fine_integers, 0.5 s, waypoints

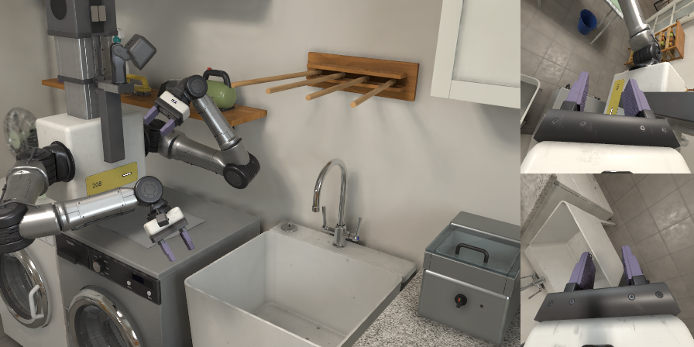R 586 -184 1119, 56 8 -82, -34 -89 -32, 44. L 283 27 1355, -13 -81 -57, -87 -18 46, 55. Base. Camera 1442 -1008 1766, -56 76 -35, 80 60 2
58611,-18383,111944,-27381,6301,-8178,4448,28337,2685,135452,18586,-11968,4674,5495,0,0,0

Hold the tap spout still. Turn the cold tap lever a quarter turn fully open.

58537,-22738,108377,-28547,383,-8423,4448,39671,-9630,125378,22897,-8115,7658,5495,15,0,0
